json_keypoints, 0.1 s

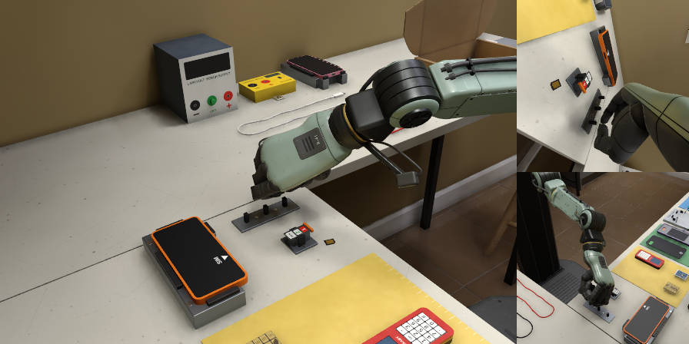R 589 -237 30, -5 -65 -76, 100 -8 0, 0, tips 22 43 129, 25 66 131, 8 52 86, -14 49 77. Camera 893 336 461, -36 -77 -52, -89 46 -6
{"arm": {"points": [594.8, -158.9, 120.8, 578.8, -236.2, 29.8, 598.7, -237.8, 29.8], "thumb": [22.1, 43.3, 128.7], "index": [24.7, 66.2, 130.7], "middle": [8.1, 52.0, 86.1], "ring": [-13.6, 48.6, 76.8]}}

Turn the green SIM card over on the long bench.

{"arm": {"points": [594.4, -154.7, 114.5, 579.7, -234.3, 25.4, 599.6, -235.5, 25.4], "thumb": [22.5, 44.8, 128.0], "index": [24.8, 64.1, 129.5], "middle": [8.1, 52.0, 86.4], "ring": [-13.5, 48.6, 76.9]}}
